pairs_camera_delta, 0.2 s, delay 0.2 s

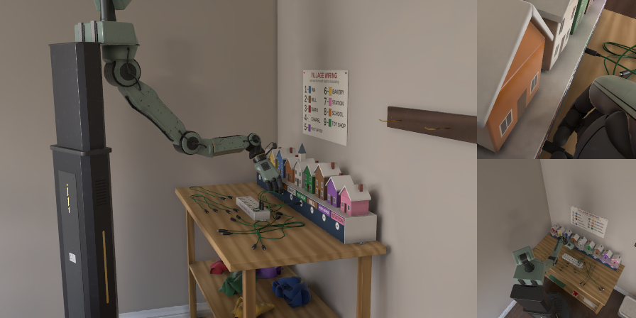R 186 153 2449, 31 86 40, 29 32 -90, 1, tips 19 42 128, 24 70 133, 8 54 75, -13 52 67. Base. Camera 613, -2 -99 -17

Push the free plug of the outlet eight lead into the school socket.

position x=-19 y=-35 z=-18 rotation rx=+0.0 ry=-0.8 rz=-0.2 grip=+17 thumb thumb_x=+2 thumb_y=-11 thumb_z=+1 index index_x=-1 index_y=+12 index_z=-2 middle middle_x=+0 middle_y=-2 middle_z=+11 ring ring_x=+0 ring_y=-2 ring_z=+8 | base forward=+0 left=+0 turn_left=+0.0
